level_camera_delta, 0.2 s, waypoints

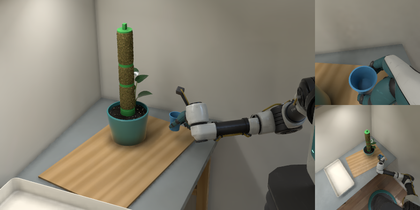R 71 919 1500, -61 70 36, 60 11 79, 32, tips 15 21 124, 25 67 125, 8 69 125, -10 41 57, -21 40 52. Base. Camera 1002, 0 49 87, 100 0 0

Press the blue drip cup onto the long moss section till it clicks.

R466463476490486507485t505538485i496479493m497478491r499500500l500500500 B500500500
